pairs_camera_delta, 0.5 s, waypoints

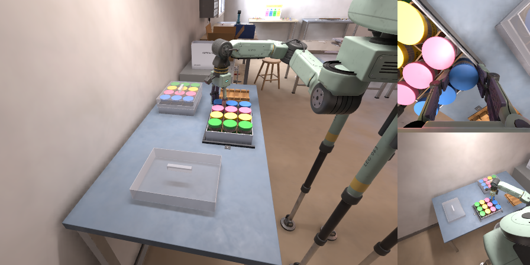R 100 -146 940, 2 81 58, -57 -47 67, 54. Base. Camera 506, -1 -82 -58

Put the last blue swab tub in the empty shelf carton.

position x=+0 y=+4 z=+3 rotation rx=+0.0 ry=-0.1 rz=+0.0 grip=+12 | base forward=+0 left=+0 turn_left=+0.0
